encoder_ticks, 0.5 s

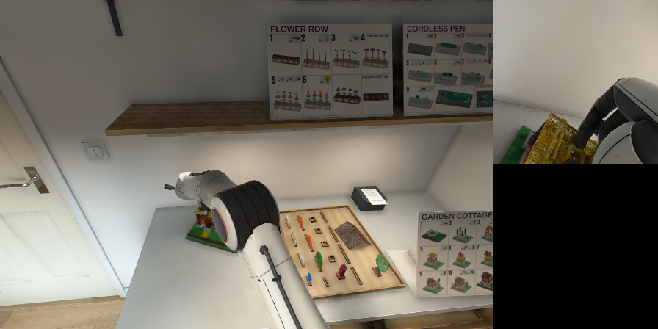R joints -26 47 75 -63 49 74, 794 242 98, 6 -2 -100, 89 -45 6, 8, tips 24 45 154, 25 85 156, 9 64 89, -14 61 79, -31 60 72. Torso joints 536. Base. Camera 31 150 823, 84 -7 -54, -9 -100 0
1752,2588,2899,1330,2604,2891,8,24,45,154,25,85,156,9,64,89,-14,61,79,-31,60,72,536,0,0,2048

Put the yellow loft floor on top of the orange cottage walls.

1752,2595,2900,1325,2599,2902,0,25,53,151,27,77,153,9,64,89,-14,61,79,-30,59,73,536,0,0,2048
